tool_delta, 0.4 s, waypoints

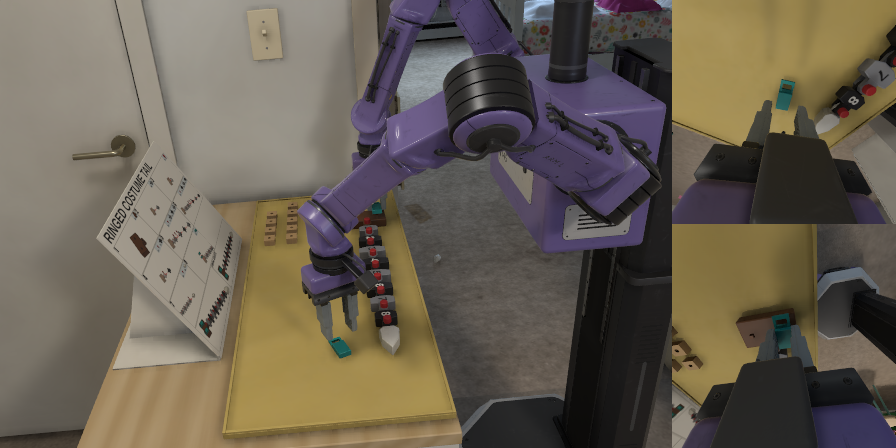R 41 658 1296, 0 100 0, 100 0 6, 21. L -47 654 844, 0 100 0, 90 0 43, 35. Base. Camera 1500, -4 48 88, 100 8 0

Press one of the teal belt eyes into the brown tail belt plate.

R500500500500500500487 L502499504500500504500 B500500500
